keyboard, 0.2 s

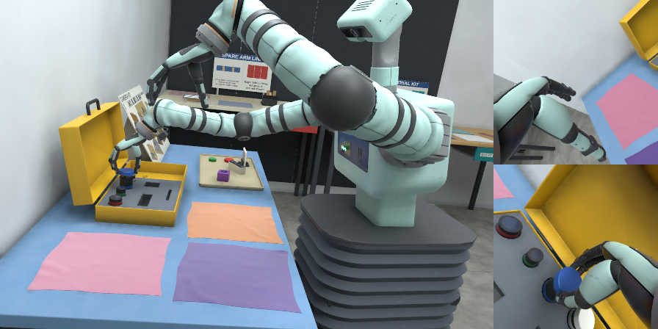R -317 390 1171, 0 100 0, -96 0 -27, 38, tips 13 12 105, 18 63 105, 3 63 105. L -118 117 792, 0 100 0, 99 0 17, 81, tips 13 10 103, 18 -89 104, 3 -90 105. Base. Camera 488, 3 28 96, 99 -11 0

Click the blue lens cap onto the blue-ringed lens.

R> f1 x15
